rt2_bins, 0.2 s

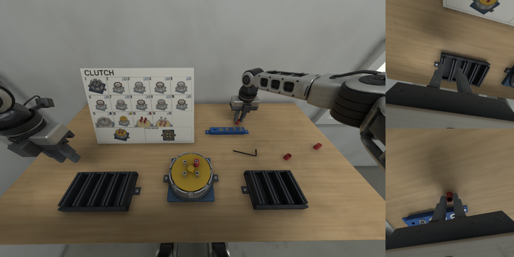R 581 -222 882, 0 0 -100, 1 -100 0, 17. L 310 360 982, 0 0 -100, 0 -100 0, 30. Base. Head 0 47. Camera 120 0 1310, 68 0 -73, 0 -100 0

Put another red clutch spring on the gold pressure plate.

0 124 131 138 128 128 128 255 128 128 128 128 128 128 185 128 128 128 128 128
